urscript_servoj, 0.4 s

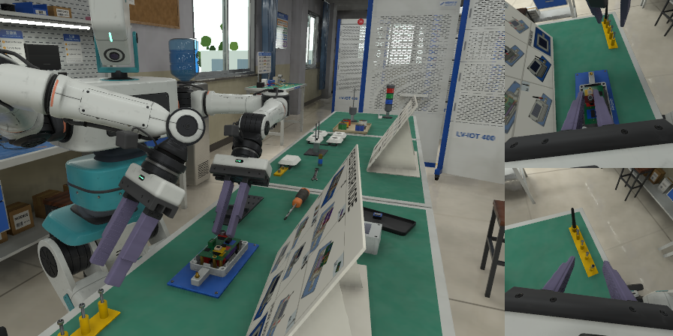R joints 116 31 -122 90 -82 106 154, 466 -327 102, -15 -56 -81, -97 26 0, 64. L joints 91 28 -93 99 -86 45 -5, 497 -75 77, 18 -65 -74, -96 -27 0, 21. Torso joints 254. Base. Camera 959 -608 427, -57 77 -29, 81 59 1
servoj([2.0259, 0.5459, -2.1301, 1.5669, -1.4371, 1.8481, 2.6840]) # right
rq_move(128) # right
servoj([1.5901, 0.4891, -1.6272, 1.7298, -1.5075, 0.7821, -0.0789]) # left
rq_move(213) # left
set_torso([0.254])
set_base([0.000, 0.000, 0.0000])

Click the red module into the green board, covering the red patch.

servoj([1.5688, 0.4889, -1.6325, 1.7180, -1.5057, 0.7791, -0.1175]) # left
rq_move(255) # left
set_base([0.000, 0.000, -0.0001])
